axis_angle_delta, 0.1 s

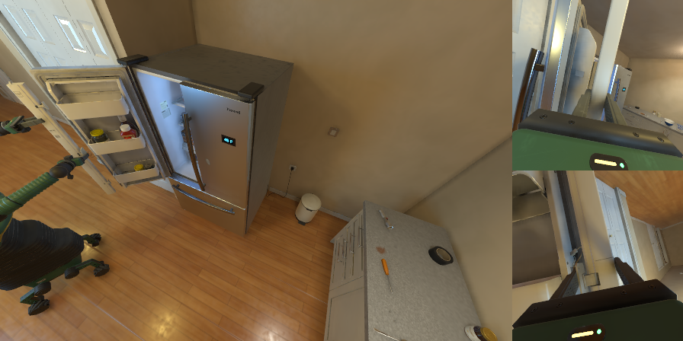R 698 -8 1227, 30 90 -33, -95 32 0, 72. L 677 8 1516, 93 -32 17, -32 -95 0, 30. Base. Camera 1015 -1462 2131, 49 49 -72, 76 -64 8

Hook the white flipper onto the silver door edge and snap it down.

right position: -0.1 -0.1 0.2; rotation: 0.92 -0.38 -0.05 0.7; gripper: 6.2
left position: -0.1 0.0 0.1; rotation: 0.57 -0.57 0.59 0.1; gripper: 0.0
